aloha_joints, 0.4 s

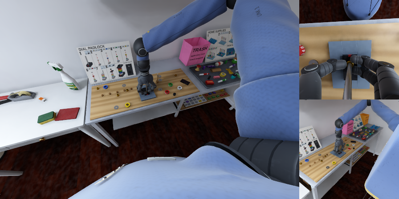R joints 112 25 -126 115 -62 9 85, 662 -112 34, -4 -5 -100, 0 100 -5, 8, tips 0 -18 159, 15 12 160, -15 14 160. Torso joints 631. Base. Camera 130 -20 639, 60 -13 -79, -21 -98 0
[1.950, 0.440, -2.194, 2.005, -1.081, 0.161, 1.489, 0.05, 0.000, -0.018, 0.159, 0.015, 0.012, 0.160, -0.015, 0.014, 0.160, 0.631, 0.000, 0.000, 0.000]

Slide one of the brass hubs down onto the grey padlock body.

[1.948, 0.440, -2.195, 2.004, -1.079, 0.160, 1.487, 0.12, 0.000, -0.024, 0.159, 0.015, 0.018, 0.160, -0.015, 0.020, 0.160, 0.631, 0.000, 0.000, 0.000]
